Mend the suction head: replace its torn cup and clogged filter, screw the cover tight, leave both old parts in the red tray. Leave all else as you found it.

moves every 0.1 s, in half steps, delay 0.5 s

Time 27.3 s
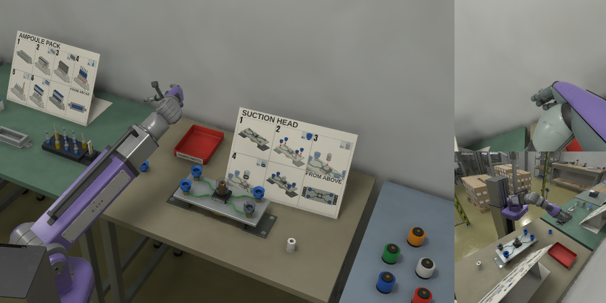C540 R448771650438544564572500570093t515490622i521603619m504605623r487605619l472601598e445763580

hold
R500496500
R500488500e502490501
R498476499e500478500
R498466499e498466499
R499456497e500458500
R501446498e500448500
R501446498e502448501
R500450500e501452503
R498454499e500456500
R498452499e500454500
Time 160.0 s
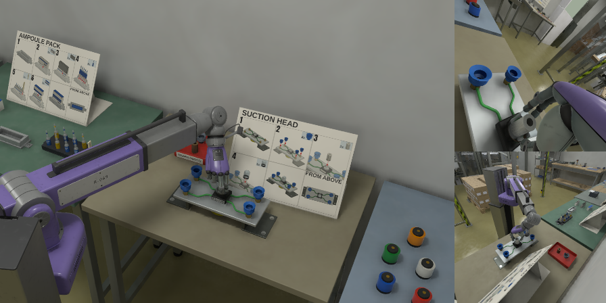C540 R503816584500600500514500401039t505520621i526573623m506574623r492529565l483531556e477765594

Ri499500500r499501504l500501504
Rt503500500r499502505l500502507
Rl500501506
Rr500501503
Rr500500501
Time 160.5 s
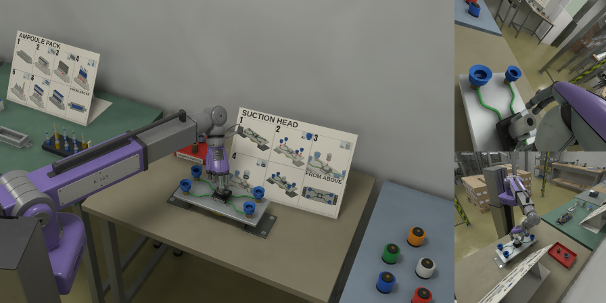C540 R503816584500600500513500401055t511513622i525583622m506583623r492529571l483530562e477765594

R500496500t500498500i500502500m500501500l500501502
R500480500t500495500i500505500m500505500
R498458499t500492500i500508500m500507500
R491436495503492495500i500505500m500506500l500500501
R484426491504486489500i500503500
R477430488506478481500
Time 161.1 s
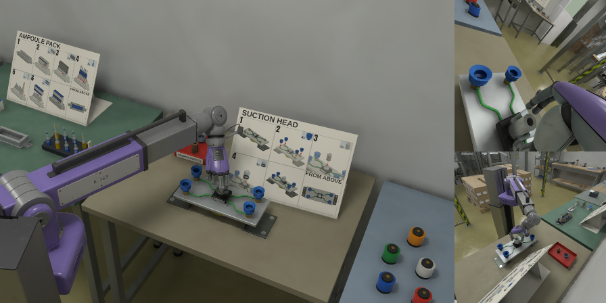C540 R503816584500600500513500401054t515513622i524582623m506583623r491531578l482532569e477765594

R475440484508474477500
R471446482508472477500
R471448482507472474500
R472452485507472474500
R474458486507474479500
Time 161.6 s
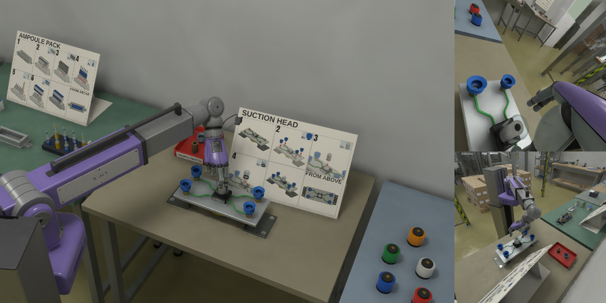C540 R502805583504600502518501402069t515505622i524589623m506590623r491531579l482532570e473755592

R482478488506480485500
R489498492504488489500
R495506497501494494500
R498502499
hold
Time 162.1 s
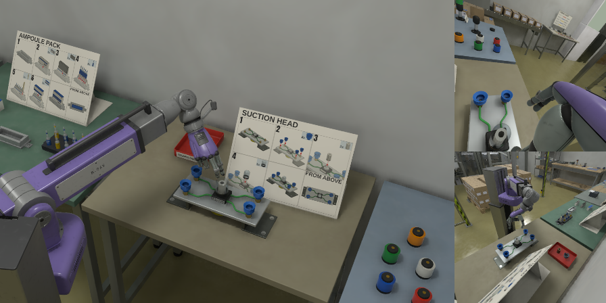C540 R496790580523597512542501409070t515505622i524590623m506590623r491531579l482532570e452746580

hold
hold
hold
hold
hold
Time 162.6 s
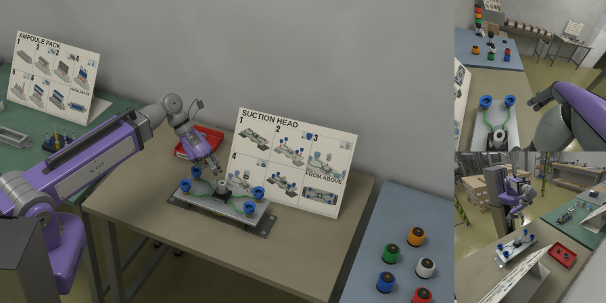C540 R494788578529594517551500414070t515505622i524590623m506590623r491531579l482532570e444746574

hold
hold
hold
hold
hold
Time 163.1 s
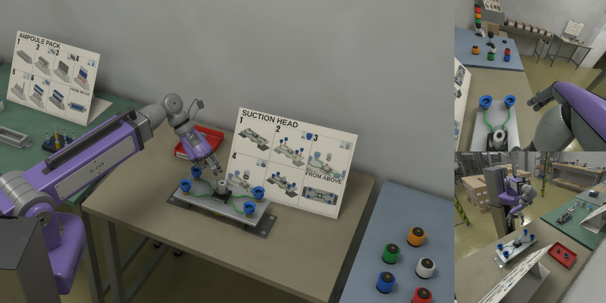C540 R494788578529594517551500414070t515505622i524590623m506590623r491531579l482532570e444746574

hold
hold
hold
hold
hold
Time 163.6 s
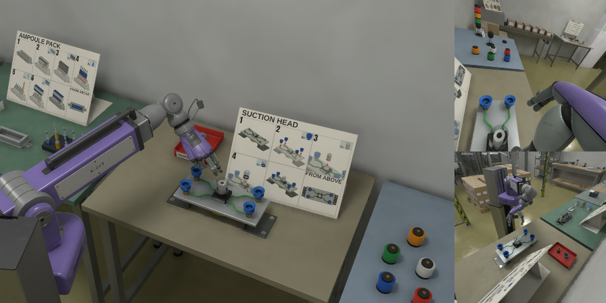C540 R494788578529594517551500414070t515505622i524590623m506590623r491531579l482532570e444746574

done
